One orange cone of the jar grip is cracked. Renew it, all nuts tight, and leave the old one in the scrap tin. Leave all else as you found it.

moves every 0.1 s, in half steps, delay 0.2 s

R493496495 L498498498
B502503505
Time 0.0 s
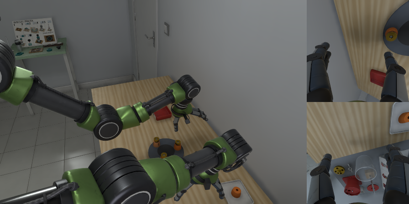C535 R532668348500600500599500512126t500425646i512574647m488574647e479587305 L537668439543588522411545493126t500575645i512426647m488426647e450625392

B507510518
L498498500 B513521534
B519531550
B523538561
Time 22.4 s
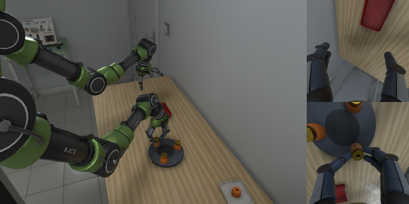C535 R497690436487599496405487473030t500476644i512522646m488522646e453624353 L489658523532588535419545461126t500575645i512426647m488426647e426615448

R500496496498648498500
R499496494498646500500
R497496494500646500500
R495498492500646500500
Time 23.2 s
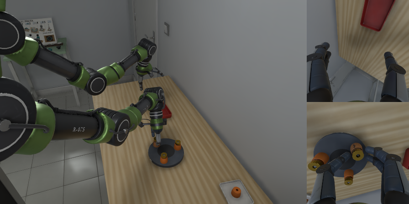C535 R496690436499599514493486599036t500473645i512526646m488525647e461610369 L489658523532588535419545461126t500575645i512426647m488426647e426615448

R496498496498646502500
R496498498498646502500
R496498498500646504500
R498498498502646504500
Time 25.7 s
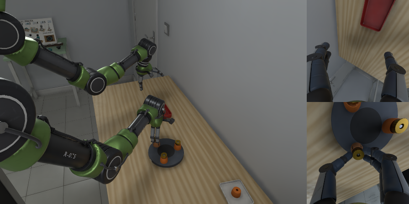C535 R496690437498599488482487402023t500479646i512519647m488519647e455626349 L489658523532588535419545461126t500575645i512426647m488426647e426615448

R498496496500402500500
R497496494500370500500t500528485i500474489m500479491
R497496494502356502500t500529484i500473487m500478490
R497496494502354502500
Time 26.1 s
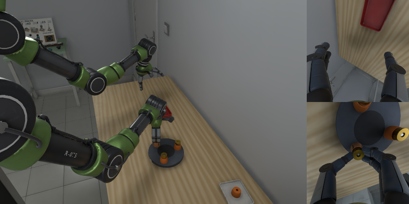C535 R496690437501599487509487401017t500483643i512517646m488515645e457625350 L489658523532588535419545461126t500575645i512426647m488426647e426615448

R497496494500352502500
R500494496500352502500
R500494496500352502500
R500494496500354500500t500528486i500473488m500479491
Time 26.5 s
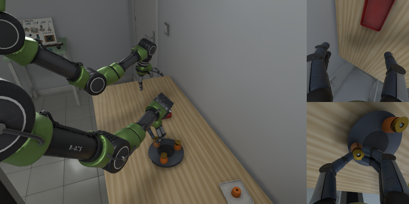C535 R496690436511599493581487443016t500483643i512517646m488514645e461620355 L489658523532588535419545461126t500575645i512426647m488426647e426615448

R499494494500354500500
R502496496500354498500
R502496496498352498500
R502494496498352498500t500527486i500474488m500480491
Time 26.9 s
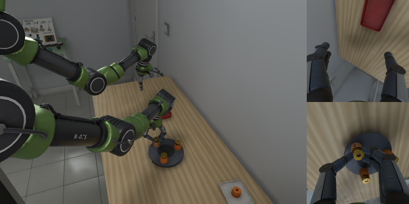C535 R496690436513599504596486526016t500483643i512517646m488515645e465612364 L489658523532588535419545461126t500575645i512426647m488426647e426615448

R502494496498352500500
R502496498498352500500t500526488i500475489m500481492
R502496498498352498500
R500496498498352498500
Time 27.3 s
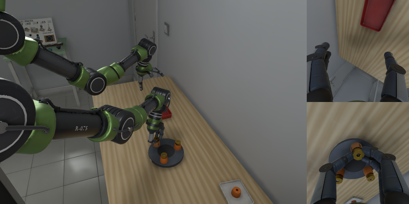C535 R496690436506599513540486590016t500483643i512517646m488514645e464607369 L489658523532588535419545461126t500575645i512426647m488426647e426615448

R500496498498354496500t500525488i500476489m500483492
R500496498498354496500i500477489
R500496500498352496500t500524489i500477490m500484493
R498496500500352498500t500523489
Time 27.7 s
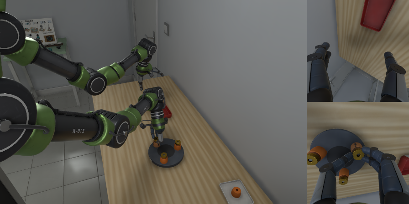C535 R497690436493599512456486589016t500482644i512517646m488514645e459612367 L489658523532588535419545461126t500575645i512426647m488426647e426615448

R498496498500352498500
R498496498502352498500
R498496498502352498500
R498496498502352498500
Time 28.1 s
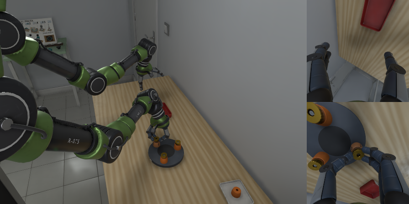C535 R497690436487599502403487522017t500482644i512517646m488514645e455620359 L489658523532588535419545461126t500575645i512426647m488426647e426615448

R498496498502362498500
R500496498504402498500
R500496498504450500500
hold
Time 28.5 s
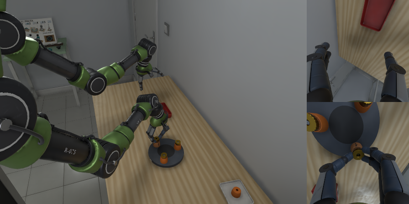C535 R496690437490599491421487440017t500482644i512517646m488514645e453625351 L489658523532588535419545461126t500575645i512426647m488426647e426615448

hold
hold
Rt500518493i500482493m500488495
R502496496500502500500t500506498i500494498m500496499
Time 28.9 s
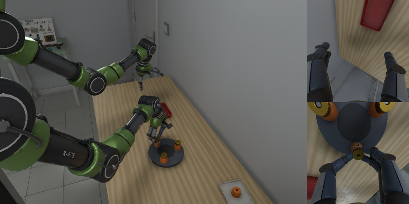C535 R496690437492599491436488424017t500482644i512517646m488514645e453626350 L489658523532588535419545461126t500575645i512426647m488426647e426615448

R502496496500504500500t500499500i500501500m500501500
R502496496500514500500t500498500i500502500m500502500
R501496494500554500500t500497500i500503500m500503500
R501498494500598500500t500497500i500504500m500503500
R499498494500632500500t500494500i500506500m500507500
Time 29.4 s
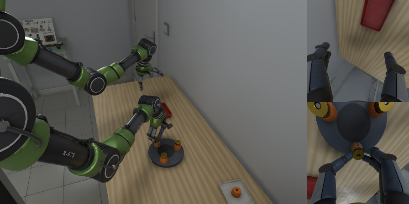C535 R497690437492599491434488426021t500480644i512519647m488517646e453626350 L489658523532588535419545461126t500575645i512426647m488426647e426615448

R500498496500644498500t500493501m500507500
R500498496500646498500t500497501
R500498496498646498500
R499498494498646500500
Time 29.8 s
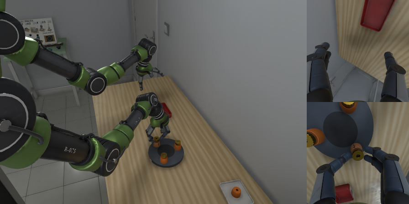C535 R497690436487599498402487484032t500474644i512524647m488523646e453623354 L489658523532588535419545461126t500575645i512426647m488426647e426615448

R499496494498646500500
R497496492500646500500
R497496492500646500500
R495496494500646500500
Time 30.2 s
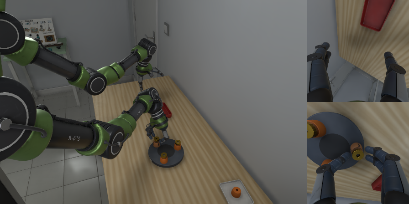C535 R497690436490599509426487565035t500474645i512525647m488526646e457616364 L489658523532588535419545461126t500575645i512426647m488426647e426615448

R495496494502646502500
R496496496502646502500
R496498496500646502500
R496496498500646502500
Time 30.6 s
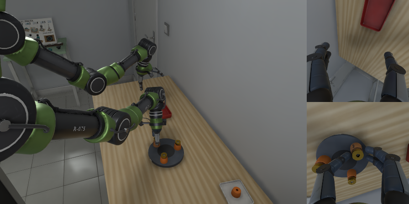C535 R496690436501599514503486599035t500474645i512526647m488526646e462608369 L489658523532588535419545461126t500575645i512426647m488426647e426615448

R496498498498646502500
R496498498500646504500
R496498498500646504500
R498498498502646502500
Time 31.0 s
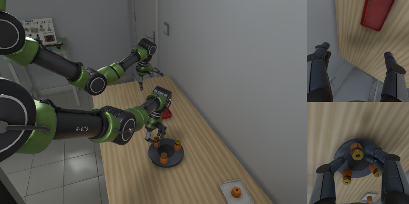C535 R496690436512599508579486560035t500474645i512526647m488526646e465608368 L489658523532588535419545461126t500575645i512426647m488426647e426615448

R498498500502646502500
R500498500502648500500
R500498500502648500500
R502498500502646500500
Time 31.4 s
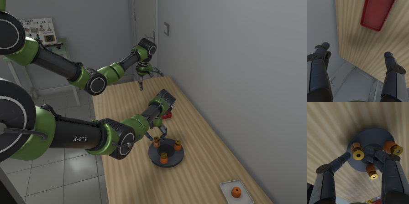C535 R496690436513599496596487477035t500474645i512526647m488526646e464616360 L489658523532588535419545461126t500575645i512426647m488426647e426615448

R502498500504646500500
R502498500504646498500
R502498500504638498500
R500498500504596498500
